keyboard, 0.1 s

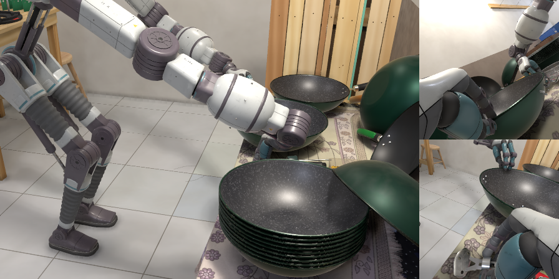R 170 758 1270, -33 95 2, 12 2 99, 17, tips 21 36 153, 30 77 155, 6 71 153. L 167 691 1681, 37 74 -57, -41 67 62, 0, tips 23 -55 151, 30 -72 153, 6 -73 154. Base. Camera 1347, 1 46 89, 100 -2 0

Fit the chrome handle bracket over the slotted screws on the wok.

R> r10 w1 x15
